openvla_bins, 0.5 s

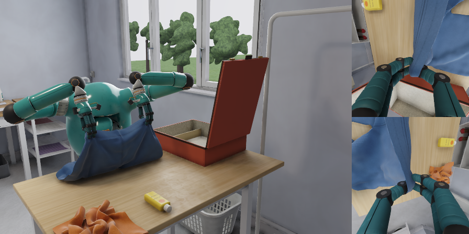R -380 80 1291, 26 96 -4, 61 -20 -77, 0, tips 0 -3 145, 12 10 146, -12 10 147. L -143 26 1483, 26 96 -5, -61 20 77, 0, tips 0 11 145, 12 -2 145, -12 -2 146. Base. Camera 624, -1 -97 -25

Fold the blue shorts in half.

128 129 128 128 128 128 0 128 128 128 128 128 128 128 128 128 128 129 128 128 128 128 0 128 128 128 128 128 128 128 128 128 128 128 128
